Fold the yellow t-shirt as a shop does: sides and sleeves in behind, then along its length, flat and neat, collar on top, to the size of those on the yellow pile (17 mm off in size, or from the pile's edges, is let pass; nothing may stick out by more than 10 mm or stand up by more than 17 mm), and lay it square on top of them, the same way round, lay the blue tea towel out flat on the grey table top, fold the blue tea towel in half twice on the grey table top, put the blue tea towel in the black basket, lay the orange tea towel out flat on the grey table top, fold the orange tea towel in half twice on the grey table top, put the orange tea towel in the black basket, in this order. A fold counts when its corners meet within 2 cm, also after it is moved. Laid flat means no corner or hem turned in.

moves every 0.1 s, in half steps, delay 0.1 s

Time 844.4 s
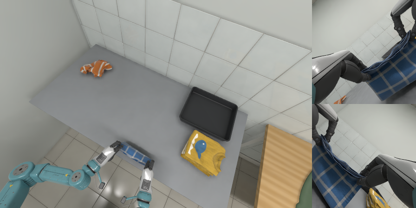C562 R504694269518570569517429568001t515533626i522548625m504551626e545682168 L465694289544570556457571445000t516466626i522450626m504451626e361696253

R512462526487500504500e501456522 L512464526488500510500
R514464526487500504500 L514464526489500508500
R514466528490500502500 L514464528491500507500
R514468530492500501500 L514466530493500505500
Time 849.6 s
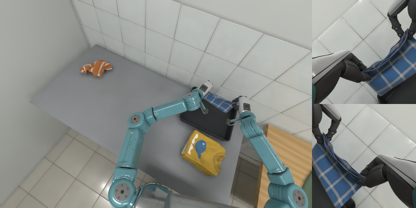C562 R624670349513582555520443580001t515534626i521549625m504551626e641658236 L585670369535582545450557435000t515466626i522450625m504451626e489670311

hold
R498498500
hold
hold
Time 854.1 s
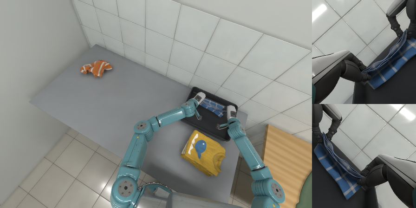C562 R629708354513586550521448583001t515534626i521549625m504551626e637677239 L589708373532586541447552433000t515466626i522450625m504451626e495686306

R487522476496500501500 L487522476495500503500
R487522476494500501500 L487520476495500503500
R489520476494500501500e510500487 L489522476495502505500
R489520476493500503500 L489520476495502505500
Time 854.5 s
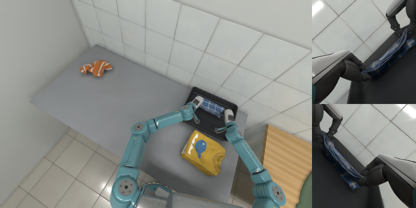C562 R626712349512587547521451585001t515533626i521549625m504551626e639680236 L586712369530587538446549431000t515466626i522450625m504451626e491690306

R489516476493500503500 L489518478493500505500
R489518478492500501500 L489516478493500503500
R490512482494500501500 L491512480495500503500
R492510485496500501500 L492510485495500503500
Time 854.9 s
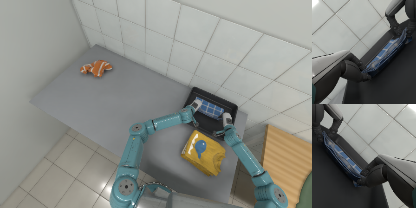C562 R624716344511590543522456587001t515533626i521549625m504550626e641680234 L584716364527590534444544430000t515466626i522450625m504451626e488691305

R494508489496500501500 L494508489
R497508492 L495506493498500502500
R497504495 L497504495
R499502496 L499502496500500502500
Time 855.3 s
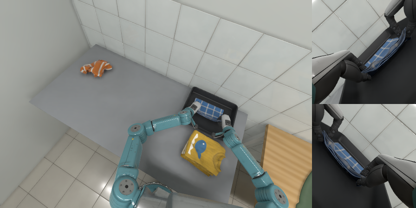C562 R622719341510591540523459588001t515533626i521549625m504550626e641681233 L582719360526591532444541428000t515466626i522450625m504451626e487692305

hold
hold
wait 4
L500498500
hold
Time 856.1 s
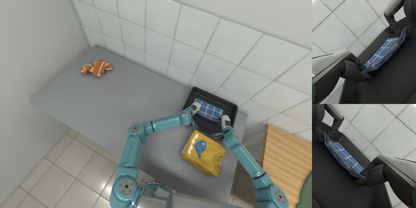C562 R622719340510591540523459588001t515533626i521549625m504550626e642681232 L582719360525591532443541428000t515466626i522450625m504451626e486692305

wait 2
Rt501512496i500495498m500498498 Lt500487496i499505498m500502498
R500500498498500500500t501503498i501507501m500508500 L498500498t500497498i500493501m500492500
R499500496496500501500t500492499i500518501m500517501 L497500495498500502500t500509498i500482501m500484500
R497500493494500501500t500488498i500524501m501520500 L497500493495500503500t500513498i500477501m501482500
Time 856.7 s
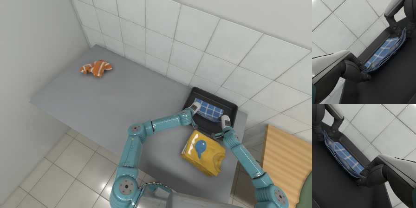C562 R622719340510591539523459589003t515533626i521549625m504552625e642681232 L582719360525591532443541428001t515466626i522450625m503449626e486692305

R497500493494500501500t500487499i499520498 L497500493493500505500t500514499i499481499m501486499
R495498493492500503500t500493499i500510498 L497502492493500505500t500508499i499490498m500490499
R495498493492500503500i500503499 L497500492493500505500t500502500
R495498493492498503500 L497500492493500505500
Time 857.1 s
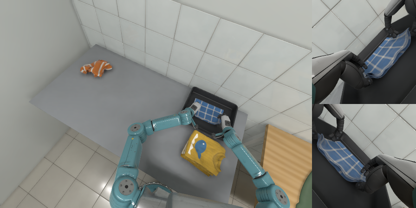C562 R621719338509593535523464590035t515522624i521572625m504571626e642680233 L581719358522593528442536427034t515479624i521428626m504431625e486691305

R497500493492498503500t500500501 L497500492493500505500m500499500e501486506
R497500493490500502500 L497500493493500507500e503486507
R495500493490500502500 L497498493493500507500
R497500493492500503500 L497502493491500507500
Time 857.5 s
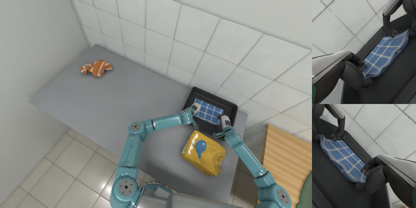C562 R620719337507596528523471593036t515521624i521573625m505572625e642678233 L580719356518595524441530425036t515478624i521428625m504428625e487689306

R497500493492500503500 L497500493491500505500
R497500493492500501500 L497500493493500505500
R495502493490500501500 L497500493493500505500
R497502493492500503500 L497502493493500505500
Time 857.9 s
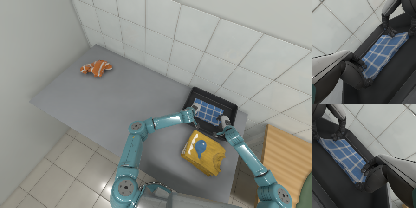C562 R619719335505597522523477595036t515521625i521573625m505572625e642676234 L579719355514597518440523424036t515478624i521428625m504428625e488688307

R497500493492500503500 L497500493493500505500
R497500493494500501500 L497500493495500505500
R496500497496500501500 L499500496497500504500
R498500498 L498500498498500502500
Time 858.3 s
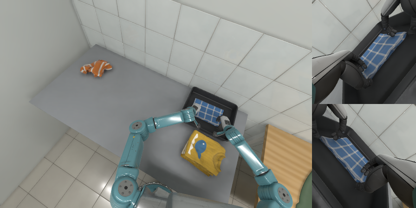C562 R618719333504599516524483596036t515521625i521573625m505572625e641675235 L579719353511599513439517423036t515478624i521428625m504428625e489686307

hold
L500500500
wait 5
R498502500
hold
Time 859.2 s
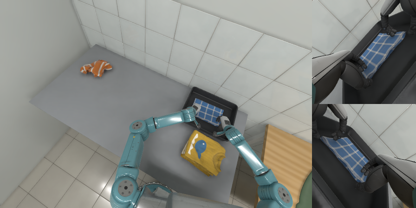C562 R618719333504599515524484596036t515521625i521573625m505572625e641675235 L578720353510599512439516423036t515478624i521428625m504428625e489686307

hold
hold
R499490496496500499500 L498490498498500502500
R499478494494502501500e503478505 L497480495495500503500
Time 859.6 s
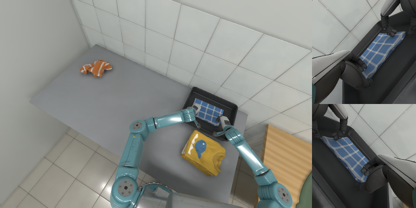C562 R618720333504599515524485596036t515521625i521573625m505572625e641675235 L578719352510599512439515422036t515478624i521428625m504428625e489686307

R498468498494502501500 L499470496495500505500
R502464500494500501500 L500466500493500505500
R501464504493500503500 L502464502493500503500
R501468504494500501500 L502468502495500503500
